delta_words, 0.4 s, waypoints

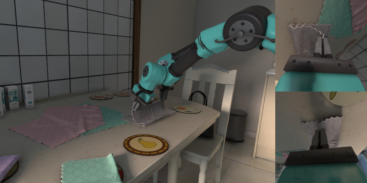R 152 264 1120, 0 100 -1, 78 0 -62, 3. L 4 265 919, -35 88 31, -71 -47 53, 3. Camera 340, 1 20 98, 100 -3 0

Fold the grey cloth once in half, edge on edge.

R left 28 down 34 away 20 tipaway 0 close 3 L left 26 down 36 away 21 tipaway 2 tipleft 3 close 3
